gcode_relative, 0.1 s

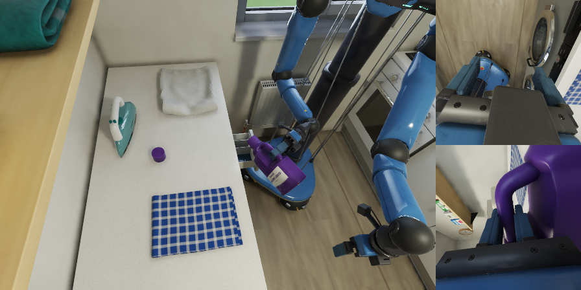R 473 -46 98, 96 -27 -12, -14 -7 -99, 24. L 679 317 185, 0 0 -100, 61 -79 0, 94. Camera 1021 21 907, -46 -29 -84, -59 80 5

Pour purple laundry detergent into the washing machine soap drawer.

T1 G91 G1 X0.0 Y0.0 Z0.0 A0.0 B0.0 C0.0 S1.4
